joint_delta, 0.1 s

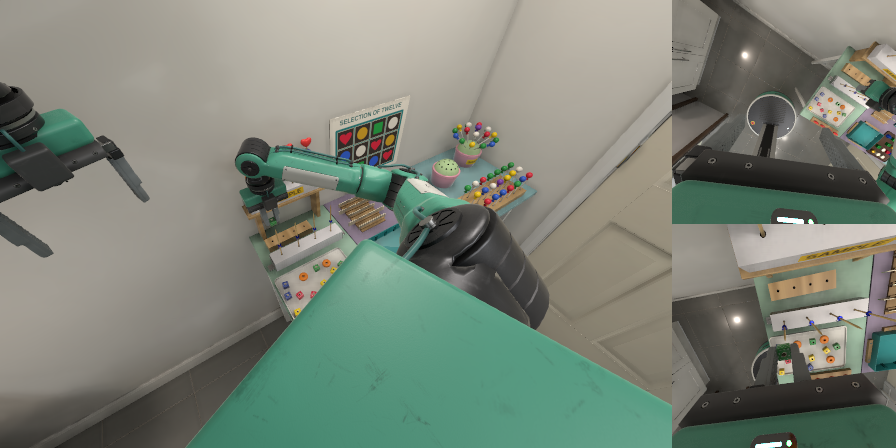R joints 39 51 -37 106 63 -105 57, 549 -355 227, 0 0 -100, -35 -94 0, 20. L joints 111 11 -86 94 -69 96 -95, 498 -58 526, 0 0 -100, 0 -100 0, 110. Torso joints 767. Camera 103 -65 775, 39 -53 -75, -80 -59 0

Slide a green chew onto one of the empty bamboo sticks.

R493501500499496509498498 L500500500500500500499500
